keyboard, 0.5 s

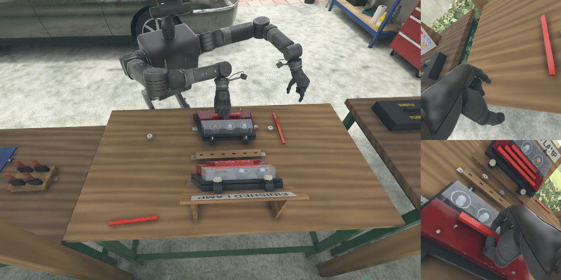R 68 711 730, -1 100 -1, 5 -1 -100, 2, tips 17 34 106, 18 57 107, 6 45 63, -10 43 56, -22 42 51. L 451 709 888, 0 100 0, -55 0 84, 47, tips 15 -5 125, 15 -89 126, 6 -43 74, -10 -40 66, -21 -39 60. Base. Camera 783, 0 77 63, 100 1 0

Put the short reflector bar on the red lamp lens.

R> d1 f1 s1 l1 x1
